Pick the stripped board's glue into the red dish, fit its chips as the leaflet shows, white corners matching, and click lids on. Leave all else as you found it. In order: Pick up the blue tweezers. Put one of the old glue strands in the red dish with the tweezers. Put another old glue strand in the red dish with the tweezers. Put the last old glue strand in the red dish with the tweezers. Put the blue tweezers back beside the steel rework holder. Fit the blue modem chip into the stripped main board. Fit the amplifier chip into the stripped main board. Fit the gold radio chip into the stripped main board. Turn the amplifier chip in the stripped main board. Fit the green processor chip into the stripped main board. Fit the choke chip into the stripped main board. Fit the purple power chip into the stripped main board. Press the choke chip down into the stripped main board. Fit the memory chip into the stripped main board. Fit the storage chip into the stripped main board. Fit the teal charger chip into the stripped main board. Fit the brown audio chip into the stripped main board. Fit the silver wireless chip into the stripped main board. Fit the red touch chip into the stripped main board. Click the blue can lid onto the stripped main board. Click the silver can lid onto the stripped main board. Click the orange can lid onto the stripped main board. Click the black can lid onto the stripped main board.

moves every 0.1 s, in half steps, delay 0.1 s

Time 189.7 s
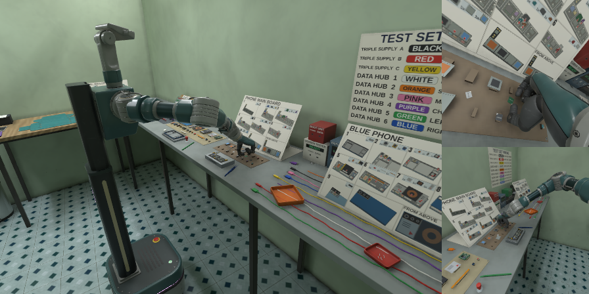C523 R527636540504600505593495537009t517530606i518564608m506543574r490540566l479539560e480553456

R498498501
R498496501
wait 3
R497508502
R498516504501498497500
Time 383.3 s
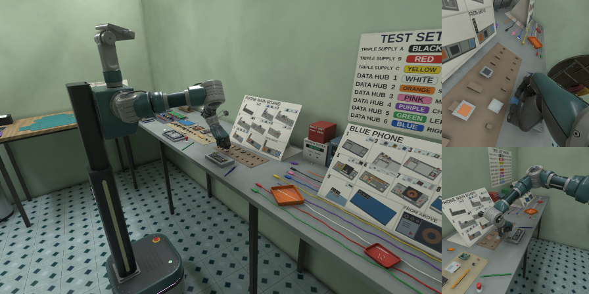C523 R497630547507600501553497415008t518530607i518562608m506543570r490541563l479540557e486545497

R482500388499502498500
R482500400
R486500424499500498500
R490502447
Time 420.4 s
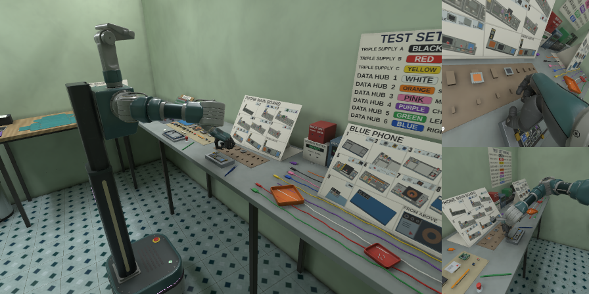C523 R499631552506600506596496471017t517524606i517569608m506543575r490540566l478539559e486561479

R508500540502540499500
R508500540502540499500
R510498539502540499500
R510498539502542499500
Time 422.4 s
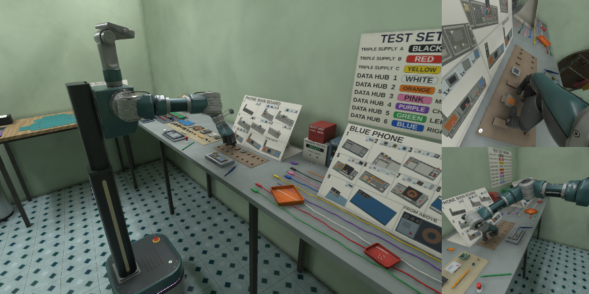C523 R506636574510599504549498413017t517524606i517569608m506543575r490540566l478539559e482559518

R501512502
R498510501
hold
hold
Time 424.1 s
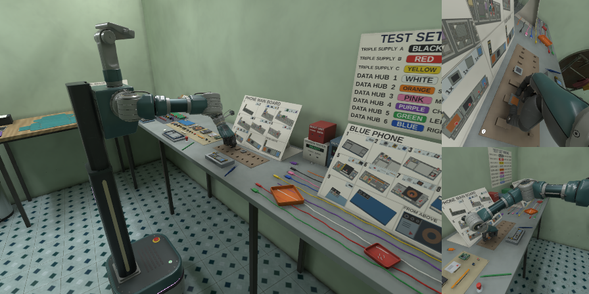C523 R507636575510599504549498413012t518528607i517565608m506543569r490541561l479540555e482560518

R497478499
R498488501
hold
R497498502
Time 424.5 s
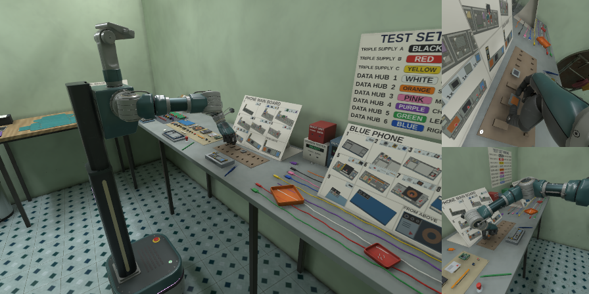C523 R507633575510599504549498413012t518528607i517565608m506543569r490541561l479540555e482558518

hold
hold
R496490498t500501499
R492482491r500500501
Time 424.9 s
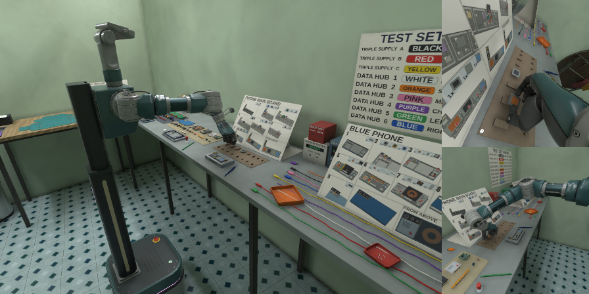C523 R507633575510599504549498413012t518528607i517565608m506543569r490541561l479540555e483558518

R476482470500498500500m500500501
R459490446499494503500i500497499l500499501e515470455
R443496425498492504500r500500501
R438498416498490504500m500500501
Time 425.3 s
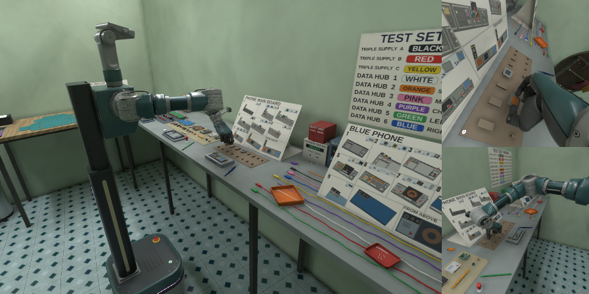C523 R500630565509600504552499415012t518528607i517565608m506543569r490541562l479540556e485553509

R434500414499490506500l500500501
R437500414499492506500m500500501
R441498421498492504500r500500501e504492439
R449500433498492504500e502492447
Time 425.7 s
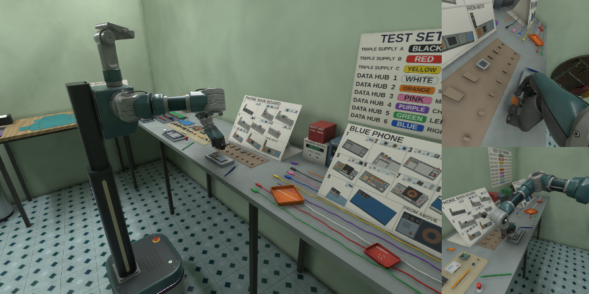C523 R488630548506600504558500418012t518528607i517565608m506543570r490541563l479540557e487551494

R459500450498494504500e501498460
R473502465m500500501e500498474
R483508480498498501500e500500486
R490510492e500508496
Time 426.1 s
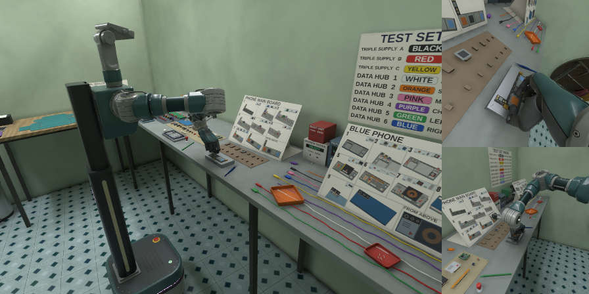C523 R482631540505600503560500420012t518528607i517565608m506543571r490541563l479540557e487550489

R494508499498500501500e501508497
hold
hold
R497500499
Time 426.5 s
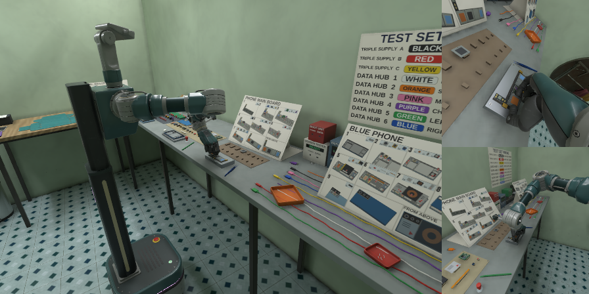C523 R482632540504600503560500420012t518528607i517565608m506543571r490541563l479540557e487552489

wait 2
R497502499
R497504499501498497500t499500499
R497504499
R497502502t499500500
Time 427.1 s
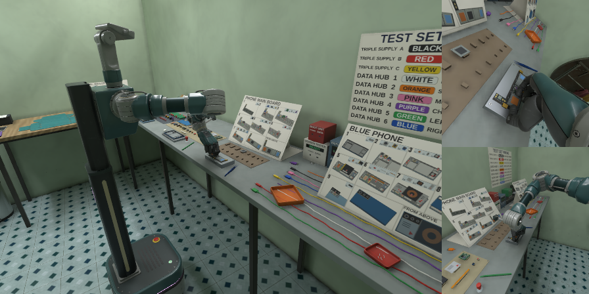C523 R482633539505600503561499421012t517527606i517565608m506543571r490541563l479540557e487552489

Rl500500501
Ri500499500
Rl501500500
Rt500499499i500501500l500500499
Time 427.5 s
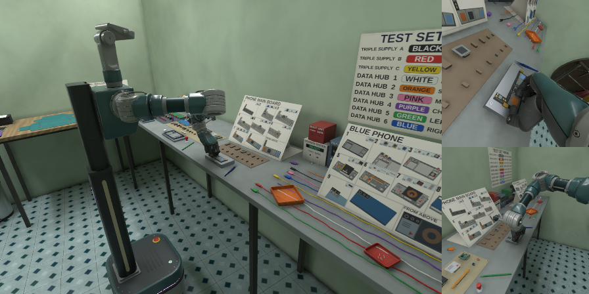C523 R482633540505600503561499421012t517527607i517565608m506543571r490541563l478540558e487552489

R497500499t500498500i500502500
Rt500497500i500503500
Rt500499500i500503500m500500501r500500501l500500501
Rm500500502r500500502
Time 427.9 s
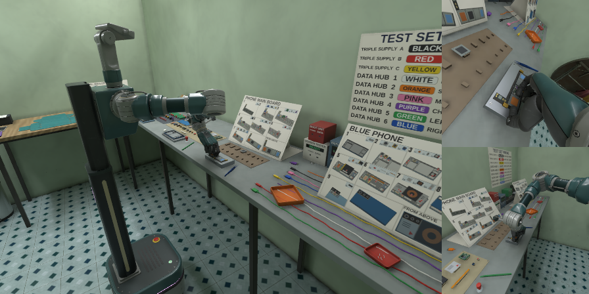C523 R482633540505600503561499421016t517525606i517567608m506543571r490541563l478539557e487552489

Rm500500502l500500502
Rm500500502
R497494502497500499500r500499501l501500501
R497490502493500497500t500503500i500497499l501500501
R497486502493500497500t500505500i500494499
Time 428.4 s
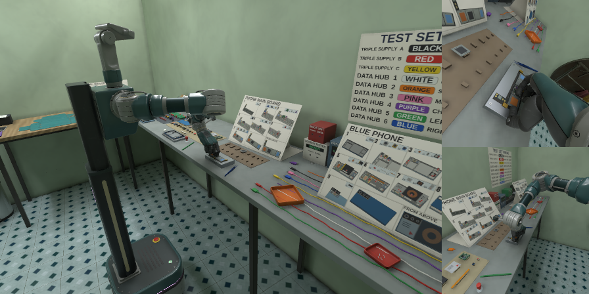C523 R482633540506600501561497421015t517526606i517568608m506543574r490540566l479539559e487552490

R496488500494500499500i500495500
Ri500495500
R497498499497500499500t500502500i500497500
R497500499
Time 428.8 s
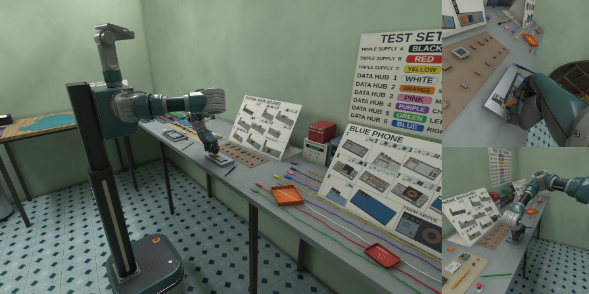C523 R481631540506600499561495421008t517530606i518562608m506543574r490540566l479539559e487551491

Rt500502500i500499500
Rt500499500i500499500
Rm500500499r500500499l500500499
Rt501500500m500501500r499500500l500499500
R498500501500496500500t501503499i501497499r500500499l500500499
R497504502500488500500t501507497i501494497m500500498r500501498l500500498
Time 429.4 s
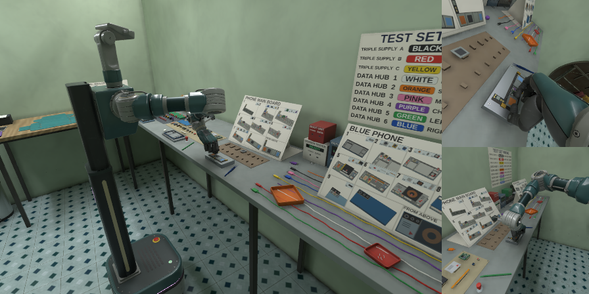C523 R481631539506600498561495421007t517531606i518561608m506543573r490540565l479539559e487551491

R496506500500484500500t500502500i500501500m500500501r500500501l500500501
R496508500500482500500i499502501l500500501
R498508501500488500500
R498508501500494500500
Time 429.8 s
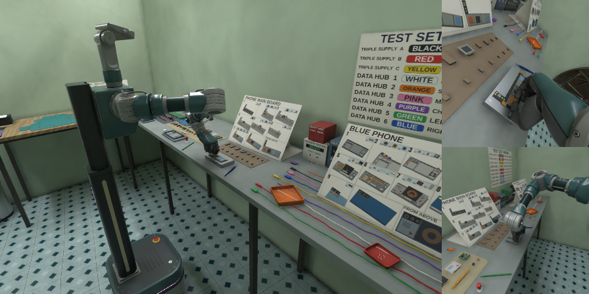C523 R481632540506600499568495427002t518535605i518560607m506543574r490540566l479539559e487551491

R498508501502502499500
R497506499500512500500
R497506499500518500500t500499501
R498504501500520500500
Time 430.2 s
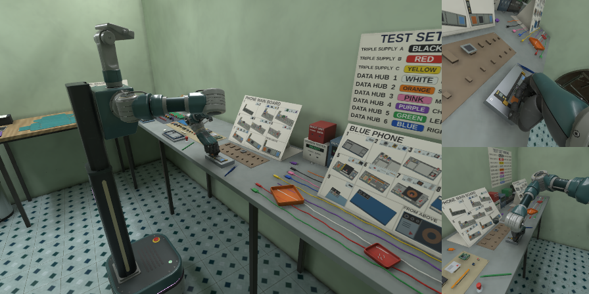C523 R481634540506600499566495425003t517534605i518560607m506544574r490540566l478539559e487552491

R498504501500520500500i500501501
R498504501500520500500
R496504500500520500500t501498502
R497504499500522500500
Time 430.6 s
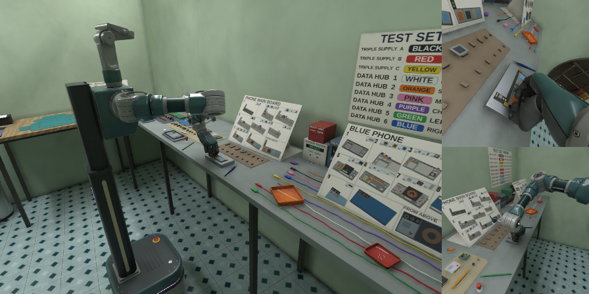C523 R481634540506600498556495417002t517535605i518560607m506544574r490540566l478539559e487554492

R497506499498518501500i499502501
R497510499498512501500t501497503
R498514501500508500500
R497518499500506500500i499502502
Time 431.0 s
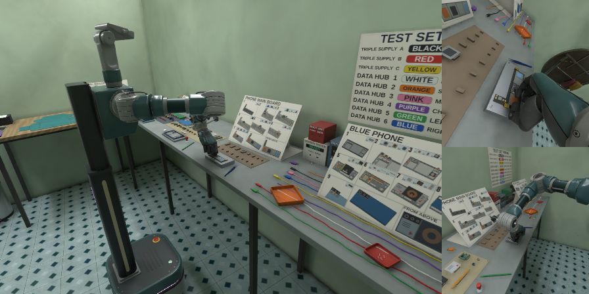C523 R481634540506600498548495412002t517535605i518560607m506544574r490540566l478539559e487554493

R497520499500506500500t502496504
R497520499498506501500t502495504
Ri499502503
Rt503495505
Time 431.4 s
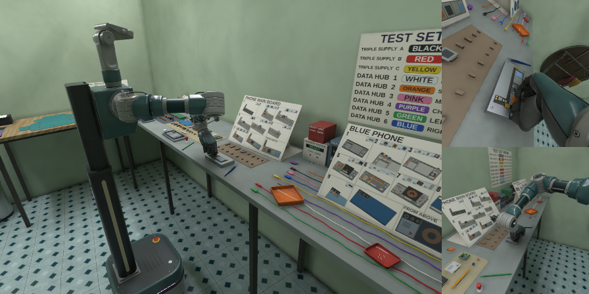C523 R481634540506600498544495410002t516535604i518560606m506544575r490540566l478539559e487555493

Rt502496504i499502502
Rt502500501i500499500m500500499r500500499
R497514499t502503500i501497499m500500497r500500497l501500497
R497502499t502505500i501495499
R499494498t502505500i501494499m500500497r500500497
R499488498500498500500m500500497r500500497l501500498
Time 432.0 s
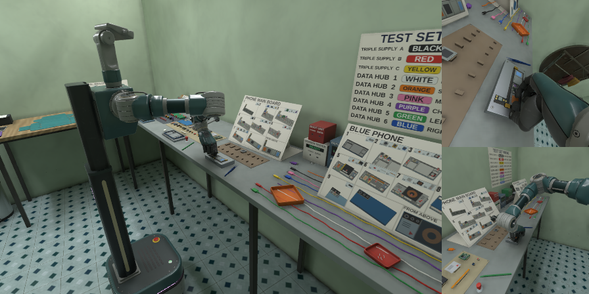C523 R481634540506600497544495410000t517537604i519558605m506544572r490540564l479539557e487555493

R494484499500496500500t500494503i499504503m500500502r500500502l500500502
R494484499499492498500m500500502r500500502l500500502
R496488500e498462515
R498494501500496500500m500500502r500500502l500500502
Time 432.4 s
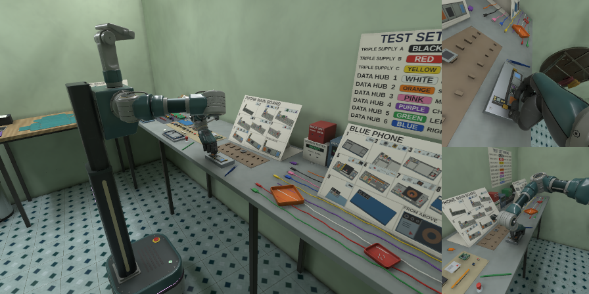C523 R481631540506600497547495412002t518534606i518559608m506544572r490540564l479539558e487551494

hold
hold
Rr500501500
Rt500498500i500503500
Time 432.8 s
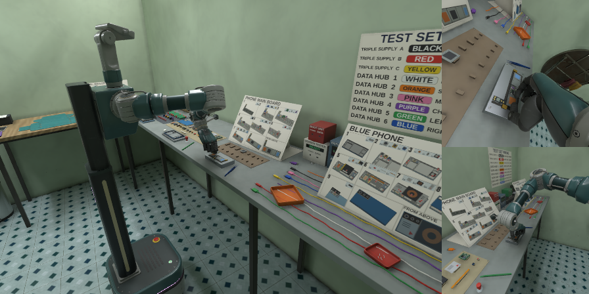C523 R481631540506600498548495412004t518533607i518560608m506543574r490540566l479539560e487549494

R497502499500494500500
R497506499500486500500
R499506498500480500500i499501500
R497504499500476500500
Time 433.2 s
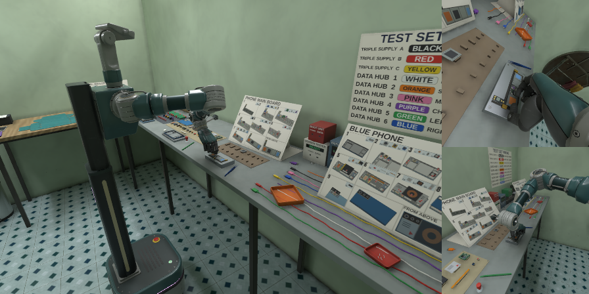C523 R481632540506600498553495415007t518531607i518563608m506544574r490540566l479539560e487549494

R498504501500480500500
R498506501500486500500
R498508501
R497508499
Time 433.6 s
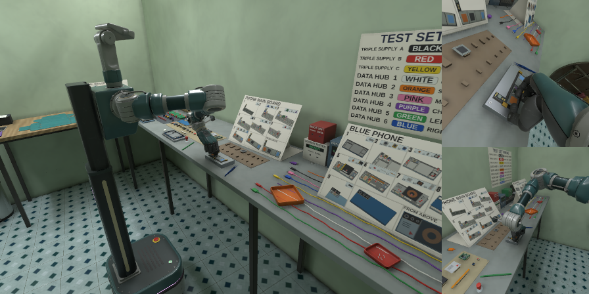C523 R481633540506600498563495423007t518531607i518563608m506544574r490540566l479539560e487549493

R497506499499506498500
R497506499500514500500t500499500
R498506501500520500500
R498506501500522500500
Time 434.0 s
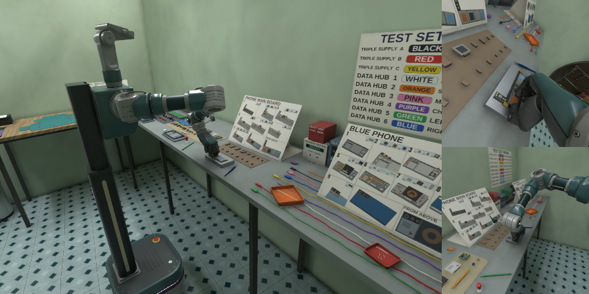C523 R481634540506600498559495419007t517531606i518563608m506544574r490540566l479539560e487550494

R496506500500520500500
R496504500500520500500t501499502
R496504500500520500500
R498504501500522500500
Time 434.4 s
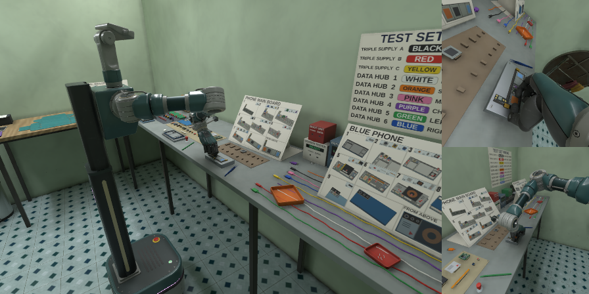C523 R481634540506600498547495412006t517532605i518562607m506544574r490540566l479539560e487551495

R498504501500522500500t501498502
R498506501498520501500
R497508499498514501500t502497502i500502501
R497512499500510500500
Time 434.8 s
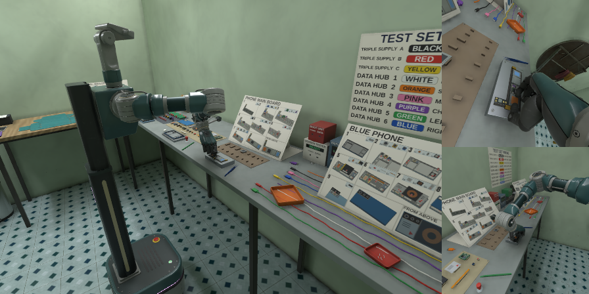C523 R481634540505600497535495406006t517532606i518562607m506543574r490540566l479539560e487552495

R497516499500506500500
R497518499500506500500t502497503
R498518501500506500500t502496504i499502502
R498518501498506501500t503496504
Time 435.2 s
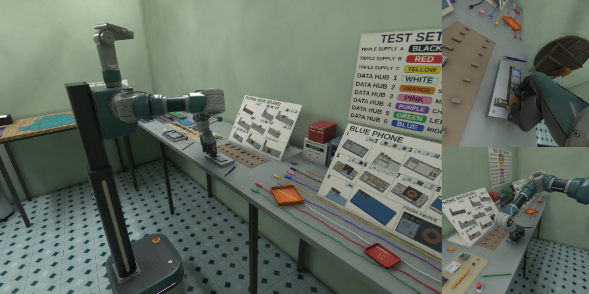C523 R481634540506600497531496405006t516532605i518563607m506544574r490540566l479539560e487553495

Rt503495505
Rt504495505i499502503
R499518498t504494505
R499516498
R499508498
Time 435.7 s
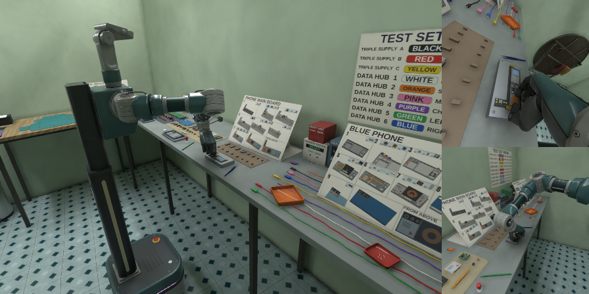C523 R481634540505600497530496405006t516532605i518562607m506544574r490540566l479539560e487553495

R499498498t505493505
R498492501i499504503e499488503
R498490501500498500500t504494504e499476506
R498488504500494500500i500500499e499476506
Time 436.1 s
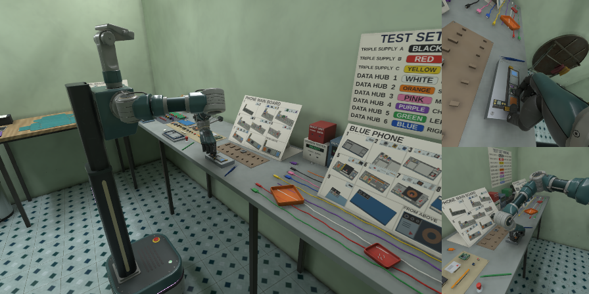C523 R481633539505600497530495405010t518530608i517565610m506544574r490540566l479539560e487552495

R499486503500492500500i500498498e499472506
R498492501t501500499
Rt497504497i500498499
Rt497505496
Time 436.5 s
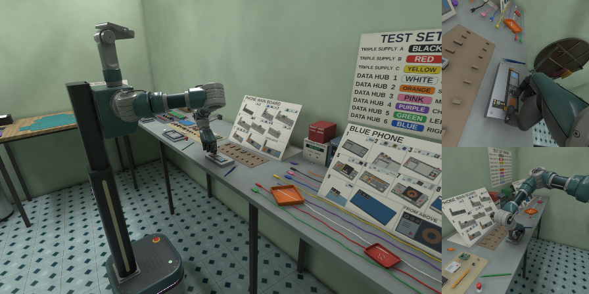C523 R481631540505600497534496406012t520527609i518564608m506543574r490540566l479539560e487547496

hold
R497498502
R498494501496500498500
R500490500488502496500
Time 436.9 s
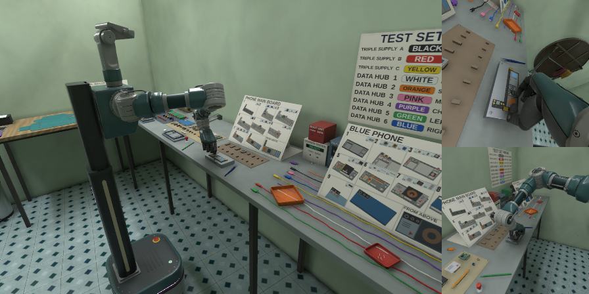C523 R481631540505600496534495406008t518530606i518563608m506543574r490540566l479539560e487547497

R501488497480504494500
R502488496471506492500e492484552
R504488495469508491500e489482561
R507488496466508491500e484486569
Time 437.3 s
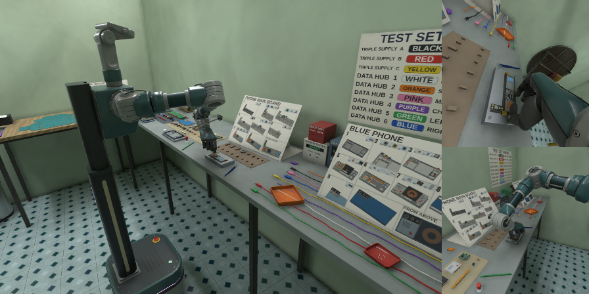C523 R482629538509597479529477407008t518530606i518563608m506543574r490540566l479539560e485545506

R507488493469508491500e483486560
R508488490474506493500e485486547
R505490492483504496500
hold
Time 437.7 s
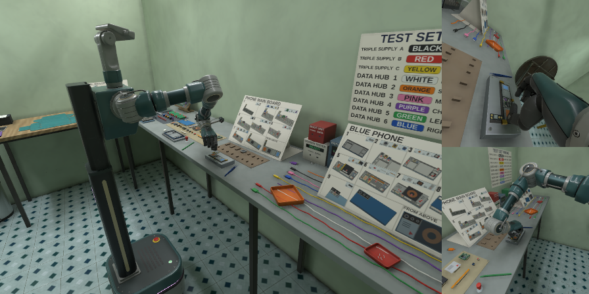C523 R484626536512591461524459412008t518530606i518563608m506543574r490540566l479539560e482542516

R499500498497500499500
hold
hold
R497498502i500501500
Rt510506502i500505503m500499504r500500501
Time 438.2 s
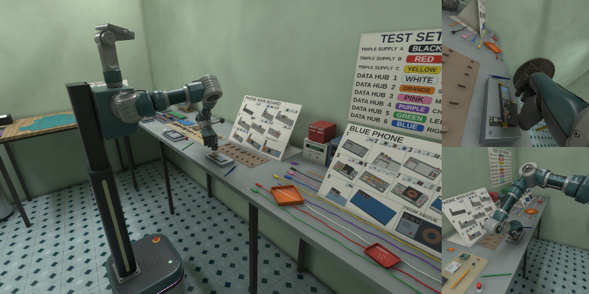C523 R485626536512591460524458412008t518531606i518563608m506543574r490540566l479539560e482543516

Rt533521500i497535510m498509530r499500517l500499506
Rt545538490i504564500m496551551r496526548l496508530
Rt537551476i506564490m498597532r491578547l488542544
Rt511554467i508545480m500596500r493598517l480577523
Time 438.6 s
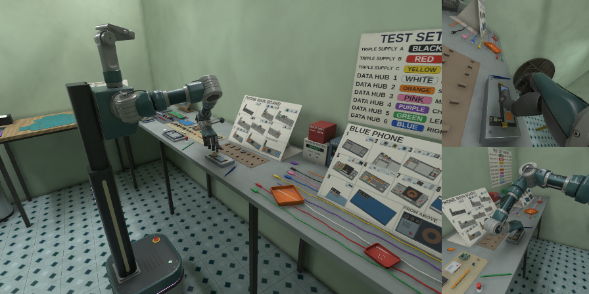C523 R485626536512591460524458412019t557556605i517611616m503568619r489548601l480541579e482542516

Rt494540473i507520486m502559480r496576488l482571499
Rt487522485i504504496l494539486
Rt491504499i499489510m500501499r500510491l500514489
Rt495486510i492460526m499465517r501481511l502498501
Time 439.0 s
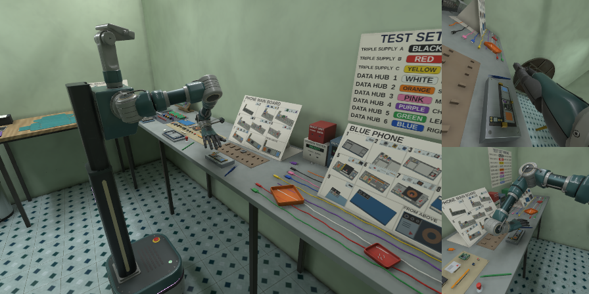C523 R485626536512591460524458412024t557604574i525638603m504648607r482640602l459617591e482542516

Rt491471514i491431526m500415506r504429513l506465514
Rt480458509i495421513m502406471r507404480l514428499
Rt469454497i499448502m503434453r506425454l516429469
Ri500477497r504468453l507457457
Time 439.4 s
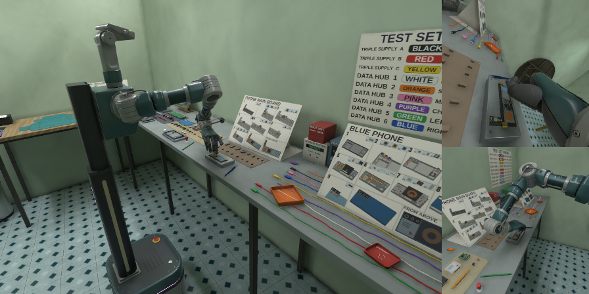C523 R485626536512591460524458412000t537563586i517557627m505548591r489545590l472549591e482542516

Rt486483495i500494499m501496487r501495477l505489473
Rt495495499m500499494r500500492l504500493
R497500499t497498499i501495498l501501496
R497506502t498498499
